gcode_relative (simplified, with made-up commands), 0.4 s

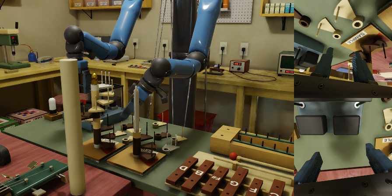R 610 -188 185, 0 0 -100, 0 100 0, 94. L 612 58 118, 23 -55 -80, 92 39 0, 42. Camera 1472 629 461, -84 -47 -26, -49 87 0

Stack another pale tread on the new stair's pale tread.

T1 G91 G1 X-0.1 Y0.0 Z0.0
T2 G91 G1 X-3.2 Y-35.5 Z-37.7 A0.0 B0.1 C-7.3 S42.4
